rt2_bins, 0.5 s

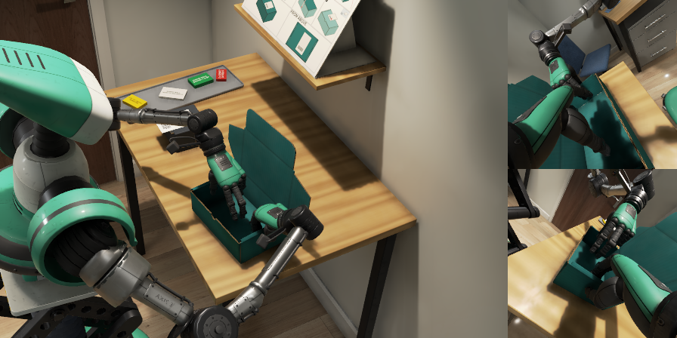R 487 -119 57, -2 21 -98, -14 97 21, 7, tips 16 37 122, 22 59 123, 7 59 123, -10 43 56, -22 42 51. L 443 4 87, 3 -7 -100, -15 99 -7, 96, tips 15 12 123, 24 -106 124, 5 -111 124, -10 -41 66, -21 -39 59. Base. Camera -45 -1075 1255, 35 66 -66, 89 -45 2

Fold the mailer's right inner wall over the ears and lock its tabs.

0 129 127 125 93 124 128 254 128 128 128 128 128 128 128 128 128 128 128 128 128 128 128 125 162 141 131 129 127 0 128 128 128 128 128 128 128 129 128 128 128 128 128 128 128 128 128 128
